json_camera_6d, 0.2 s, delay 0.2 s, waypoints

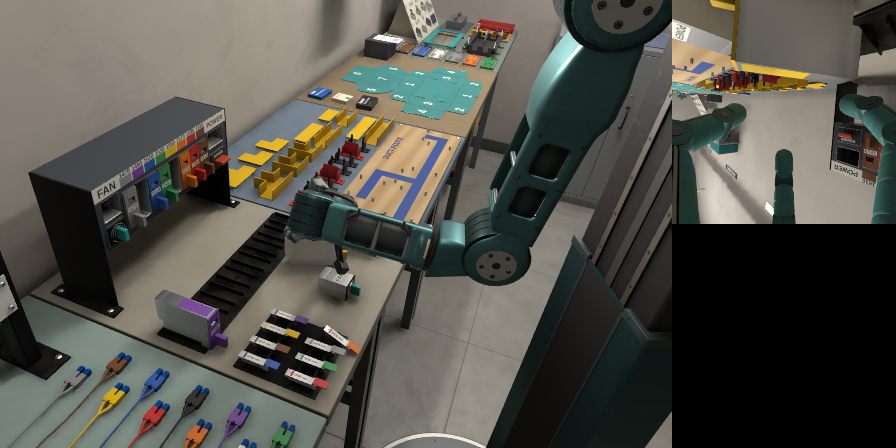R -39 -32 995, -29 -18 94, -89 -30 -34, 77, tips 0 -48 153, 57 33 153, -22 13 153. Base. Camera 684, 7 -81 -58
{"arm": {"position": [-0.039, -0.032, 0.995], "rotation": [-0.341, 0.937, 0.070, -0.893, -0.300, -0.336], "gripper": 0.077, "thumb": [0.000, -0.048, 0.153], "index": [0.057, 0.033, 0.153], "middle": [-0.022, 0.013, 0.153]}, "base": [0.000, 0.000, 0.000]}

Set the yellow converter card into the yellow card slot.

{"arm": {"position": [-0.032, -0.036, 0.992], "rotation": [-0.060, 0.996, 0.067, -0.899, -0.025, -0.436], "gripper": 0.053, "thumb": [0.000, -0.028, 0.153], "index": [0.040, 0.023, 0.153], "middle": [-0.023, 0.014, 0.153]}, "base": [0.000, 0.000, 0.000]}
